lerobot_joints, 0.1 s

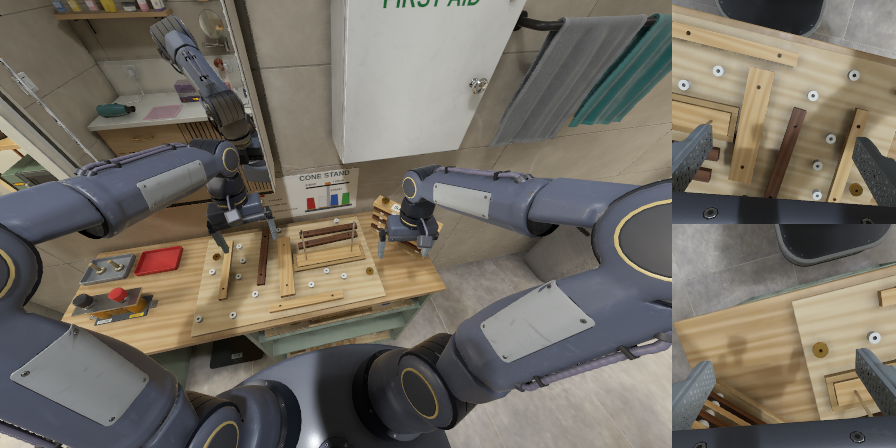R joints -13 5 -14 116 -20 66 18, 341 -262 228, -8 1 -100, 16 99 0, 110. L joints -21 22 -1 92 -15 80 33, 421 129 282, -13 -2 -99, -15 99 0, 110. Torso joints 512. Base. Camera 48 -16 742, 63 -13 -76, -20 -98 0
{"right_j1.pos": -13.4, "right_j2.pos": 4.8, "right_j3.pos": -14.2, "right_j4.pos": 115.6, "right_j5.pos": -20.2, "right_j6.pos": 65.7, "right_j7.pos": 18.3, "right_grip.pos": 100, "left_j1.pos": -20.8, "left_j2.pos": 22.3, "left_j3.pos": -1.4, "left_j4.pos": 92.0, "left_j5.pos": -14.6, "left_j6.pos": 79.8, "left_j7.pos": 33.5, "left_grip.pos": 100, "t1.pos": 511.7, "forward.pos": 0.0, "left.pos": 0.0, "turn_left.pos": 0.0}

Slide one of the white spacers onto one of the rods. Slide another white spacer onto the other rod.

{"right_j1.pos": -13.7, "right_j2.pos": 9.9, "right_j3.pos": -14.2, "right_j4.pos": 113.9, "right_j5.pos": -16.4, "right_j6.pos": 65.9, "right_j7.pos": 26.4, "right_grip.pos": 64, "left_j1.pos": -15.6, "left_j2.pos": 23.9, "left_j3.pos": -3.9, "left_j4.pos": 96.0, "left_j5.pos": -11.4, "left_j6.pos": 76.9, "left_j7.pos": 33.4, "left_grip.pos": 64, "t1.pos": 511.7, "forward.pos": -0.1, "left.pos": 0.0, "turn_left.pos": 0.0}
